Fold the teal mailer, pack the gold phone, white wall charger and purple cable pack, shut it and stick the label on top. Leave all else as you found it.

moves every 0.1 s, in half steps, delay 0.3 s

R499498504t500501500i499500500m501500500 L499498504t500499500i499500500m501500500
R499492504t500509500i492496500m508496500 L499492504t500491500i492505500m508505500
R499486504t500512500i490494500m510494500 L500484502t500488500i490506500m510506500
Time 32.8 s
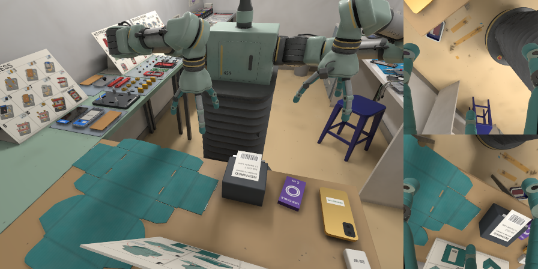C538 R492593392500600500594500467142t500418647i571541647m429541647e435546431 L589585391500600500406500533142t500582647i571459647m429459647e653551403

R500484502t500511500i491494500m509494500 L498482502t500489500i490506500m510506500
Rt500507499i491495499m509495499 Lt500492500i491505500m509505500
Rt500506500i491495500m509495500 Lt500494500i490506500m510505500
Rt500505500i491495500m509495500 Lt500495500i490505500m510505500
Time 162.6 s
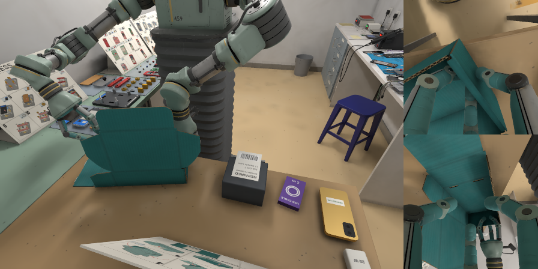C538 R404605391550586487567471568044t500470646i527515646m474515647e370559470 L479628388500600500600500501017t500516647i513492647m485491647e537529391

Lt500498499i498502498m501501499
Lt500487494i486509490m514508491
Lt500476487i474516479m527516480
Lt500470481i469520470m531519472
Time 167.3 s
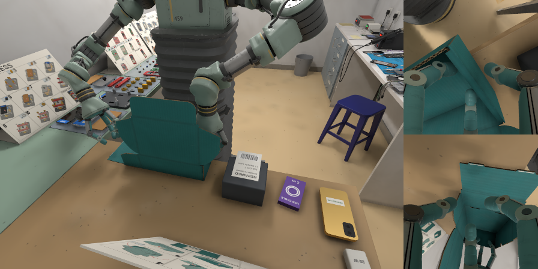C538 R413620403541584464569497572044t500470646i526515646m474515647e369573492 L500624388500600500595500468043t500530647i525485646m475485646e558525391

L456486509500612500500
L456490507500616500500
L458494507500616500500
L460506507500612500500
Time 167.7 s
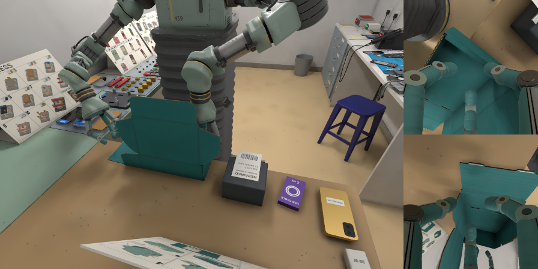C538 R413619403541584464569497572044t500470646i526515646m474515647e369573492 L494614388500600500571500430043t500530647i525485646m475485646e555519391

L464528506500608500500
R512508490502496511500 L474558500500586500500
R526528466505492529500 L487586496500554502500
R542544442507490544500 L497594493500526502500
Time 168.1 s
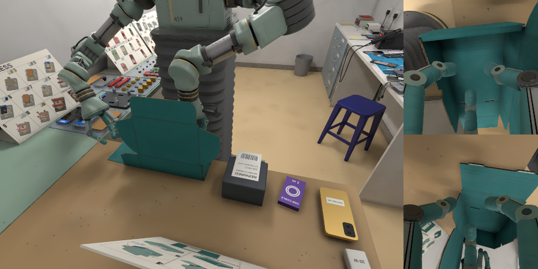C538 R413620403541584464569497572044t500470646i526515646m474515647e368573492 L486614389500600500504500400043t500530647i525485646m475485646e549522390

R548552433510488550500 L503580494
R552540444507490542500e579516404 L505558497
R561518466504494525500 L504540503
R561500496503496505500 L501524504498502500500
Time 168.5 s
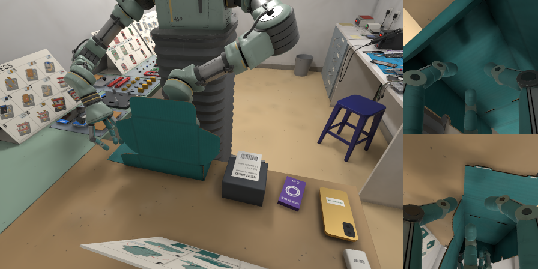C538 R415623399533589467566503575044t500470646i526515646m474515647e374575482 L482626389500600500463500407043t500530647i525485646m475485646e544536392

R553492521504494489500 L501512506t500501500
R546492542508488479500
R542494554513482474500 Li500500501m498499501
R550496553517486481500 Lm497499502
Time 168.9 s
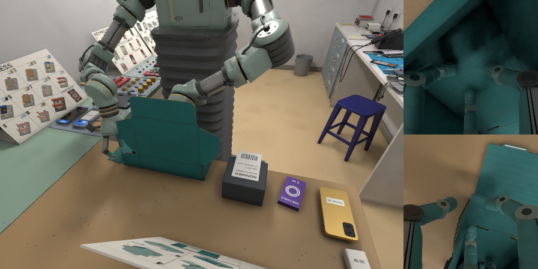C538 R426630390514595473560514579044t500470646i526515646m474515647e386577468 L482636387500600500461500408043t500529646i526485646m475485646e543541393

R561500545519494495500 Lm497498502
R572506529515506505500 Lt500502501i498500501m496498502
R575508511507520507500
R574508492497536506500t500502500e554528479
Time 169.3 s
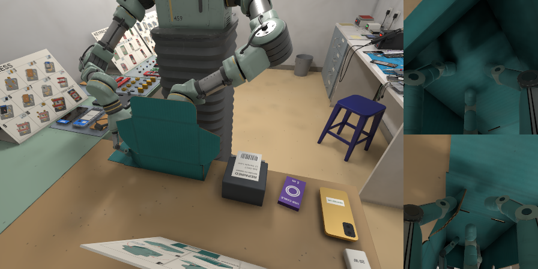C538 R435630399530594482554499584045t500469647i526515646m474515647e384578471 L482636388500600499460500408043t500529646i527485646m476486646e543542393

R571504476489550502500e561536486 Li498500502m495498502
R565502462485560495500e566540495
R555500451479566490500
R544502445478566488500 Lt500502501i499499501m495497502
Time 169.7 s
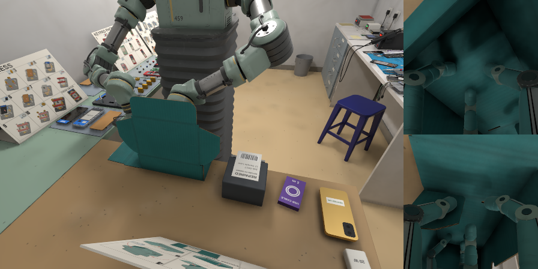C538 R448631402524596484563497577044t500470647i526515646m474515647e391580467 L482636388500600500460500408043t500529646i527485646m476486646e542542393

R529502446480558488500 Lm495497502
R517500458484542489500
R508498477t500499500
R497498504500496502500 Lm494497502
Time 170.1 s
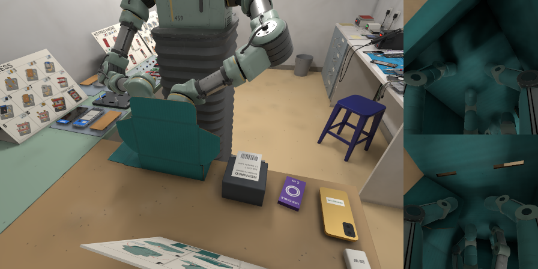C538 R459632392518591464589501545043t500471647i526515646m474515647e403588466 L482636388500600500460500408043t500530647i526485647m475486646e542541393

R485498530511472508500
R471498550518452511500 Lm494496502
R460496558522436512500
R450486556521432510500
